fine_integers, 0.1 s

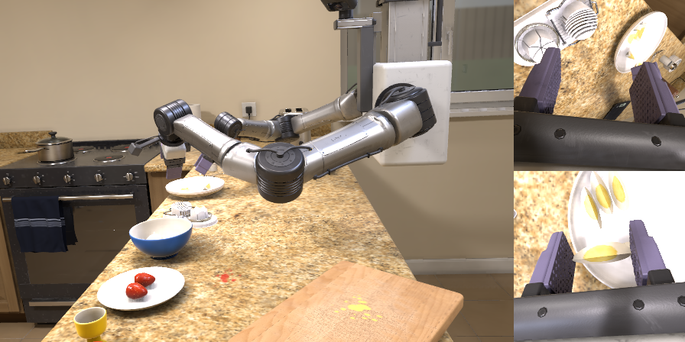R 636 -131 103, 58 14 -80, 24 -97 0, 53. L 659 160 184, 26 -54 -80, 35 -72 60, 67. Base. Camera 337 1318 442, 7 -97 -24, -100 -6 -5
63589,-13141,10260,-28877,-3484,-9628,5317,65918,15960,18363,24502,5591,1845,6714,0,0,0

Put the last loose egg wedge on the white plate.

65592,-16990,10142,-29534,-1114,-9993,5211,65924,15946,18392,24499,5589,1848,6714,2,8,0
